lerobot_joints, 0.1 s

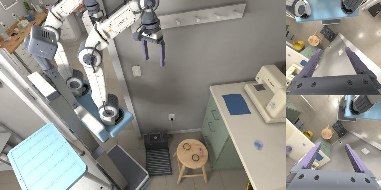R joints 39 -2 67 0 115 -40, 492 -360 1611, 0 0 -100, 0 100 0, 80. L joints -32 -3 69 0 115 33, 506 41 1611, 0 0 -100, 0 100 0, 80. Torso joints 970. Camera 61 -775 2035, 43 54 -73, 68 -72 -13
{"right_j1.pos": 39.5, "right_j2.pos": -1.9, "right_j3.pos": 67.2, "right_j4.pos": 0.0, "right_j5.pos": 114.7, "right_j6.pos": -39.5, "right_grip.pos": 100, "left_j1.pos": -32.5, "left_j2.pos": -3.2, "left_j3.pos": 68.6, "left_j4.pos": 0.0, "left_j5.pos": 114.6, "left_j6.pos": 32.5, "left_grip.pos": 100, "t1.pos": 970.1}

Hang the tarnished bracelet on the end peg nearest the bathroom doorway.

{"right_j1.pos": 39.5, "right_j2.pos": -2.1, "right_j3.pos": 67.8, "right_j4.pos": 0.0, "right_j5.pos": 114.3, "right_j6.pos": -39.6, "right_grip.pos": 100, "left_j1.pos": -32.5, "left_j2.pos": -3.3, "left_j3.pos": 69.1, "left_j4.pos": 0.0, "left_j5.pos": 114.2, "left_j6.pos": 32.5, "left_grip.pos": 100, "t1.pos": 954.8}
